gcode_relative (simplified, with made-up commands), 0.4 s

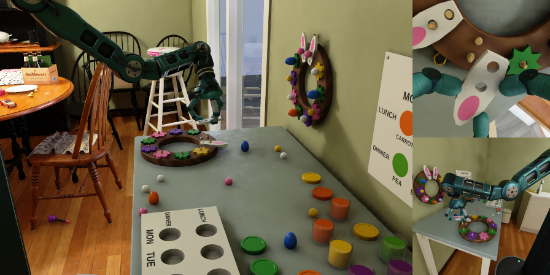R 589 -50 75, 0 0 -100, 13 99 0, 43, tips 0 -31 136, 25 15 136, -25 15 136. Base. Camera -44 -1158 521, 45 81 -37, 87 -50 -2

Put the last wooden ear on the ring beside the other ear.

G91 G1 X-3.2 Y-10.8 Z-13.8 A2.0 B0.4 C0.3 S28.3
